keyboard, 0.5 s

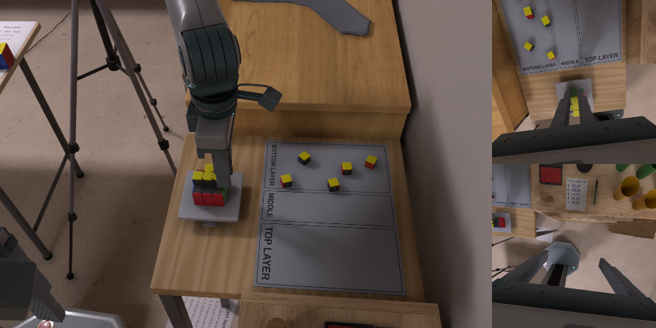R -212 406 102, 0 100 0, -17 0 -99, 128. L -70 653 517, -1 100 -1, -9 -1 -100, 17. Base. Camera 1603, -4 77 64, 100 5 0

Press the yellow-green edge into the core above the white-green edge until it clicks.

L> f6 s1 x17
